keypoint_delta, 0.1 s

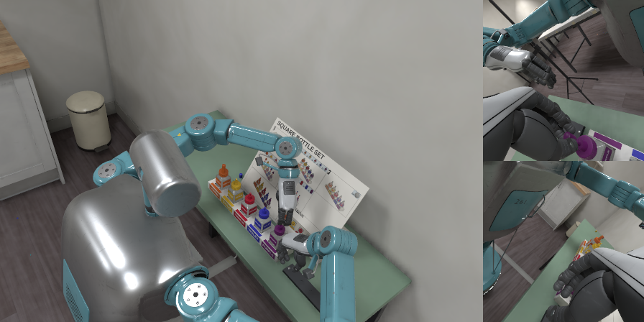R 189 940 653, 0 100 0, -61 -1 79, 21, tips 15 29 124, 24 65 125, 7 65 126. L 179 944 815, 0 100 0, -11 0 99, 4, tips 16 -37 123, 24 -57 124, 6 -55 125. Base. Camera 1092, 4 66 75, 100 -6 0

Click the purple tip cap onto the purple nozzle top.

R500500500503500497497500504t500501500i500500500m500500500 L499500503501500491500500500t501492498i499504499m500504498 B500500500
